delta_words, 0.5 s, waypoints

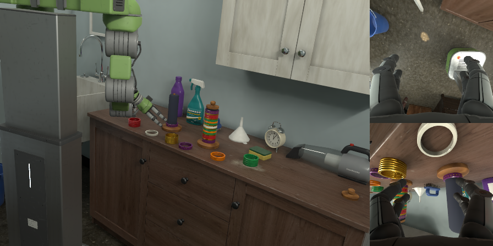R -84 556 1729, 72 65 24, -32 0 95, 100, tips 18 -58 147, 18 58 147, -18 58 147, -18 -58 147. L -727 588 1770, 0 100 0, 92 0 -39, 126, tips 18 74 147, 18 -74 147, -18 -74 147, -18 74 147. Base. Camera 646, 3 31 95, 100 -9 0

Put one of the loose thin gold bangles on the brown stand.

R right 71 down 8 near 93 cw 3 open 1t500500500i500500500m500500500r500500500 L right 0 tipaway 0 B500500500
